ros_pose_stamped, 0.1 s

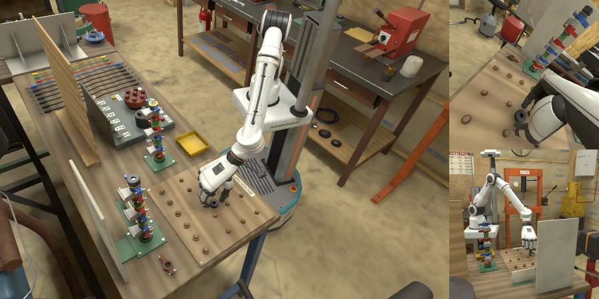R 487 487 29, 0 -1 -100, 99 12 0, 24, tips 21 35 176, 21 97 178, 9 62 106, -14 57 94, -31 56 85. Base. Camera 755 1105 983, -30 -64 -71, -93 35 8
pose: {position: {x: 0.4870, y: 0.4872, z: 0.0295}, orientation: {x: 0.663, y: 0.749, z: -0.004, w: 0.002}}
gripper: {position: 0.0236}
thumb: {thumb_x: 0.0213, thumb_y: 0.0347, thumb_z: 0.1765}
index: {index_x: 0.0215, index_y: 0.0974, index_z: 0.1781}
middle: {middle_x: 0.0092, middle_y: 0.0617, middle_z: 0.1055}
ring: {ring_x: -0.0141, ring_y: 0.0572, ring_z: 0.0940}
little: {little_x: -0.0307, little_y: 0.0559, little_z: 0.0845}
base: {forward: 0.0000, left: 0.0000, turn_left: 0.000}

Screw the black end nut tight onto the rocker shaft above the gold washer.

pose: {position: {x: 0.4862, y: 0.4866, z: 0.0234}, orientation: {x: 0.663, y: 0.749, z: -0.002, w: 0.002}}
gripper: {position: 0.0234}
thumb: {thumb_x: 0.0209, thumb_y: 0.0349, thumb_z: 0.1769}
index: {index_x: 0.0213, index_y: 0.0978, index_z: 0.1782}
middle: {middle_x: 0.0091, middle_y: 0.0624, middle_z: 0.1052}
ring: {ring_x: -0.0142, ring_y: 0.0572, ring_z: 0.0942}
little: {little_x: -0.0304, little_y: 0.0560, little_z: 0.0845}
base: {forward: -0.0001, left: 0.0000, turn_left: 0.000}
